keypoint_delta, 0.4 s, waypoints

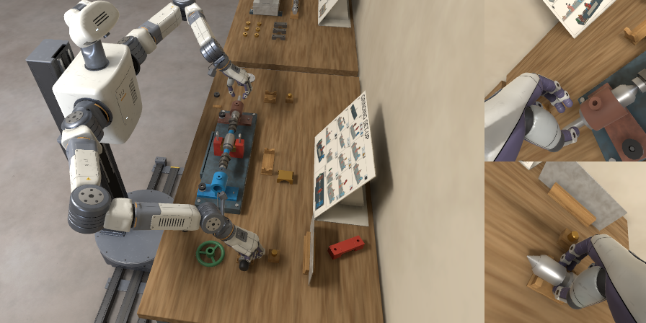R 12 1114 628, 0 100 0, 99 0 -14, 27, tips 15 30 125, 24 67 126, 7 76 125, -10 40 66, -21 39 59. L -15 1008 1306, 1 100 5, -99 0 15, 30, tips 15 -24 124, 24 -70 125, 6 -69 125, -10 -40 66, -21 -39 59. Base. Camera 1145, 0 74 68, 100 0 0

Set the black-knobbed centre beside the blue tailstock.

R500500500524500497477500503t505536482i496475490m499483495r500500495l501500495 L500500500496500501505500499t500500500i500500500m500500500r500500500l500500500 B500500500
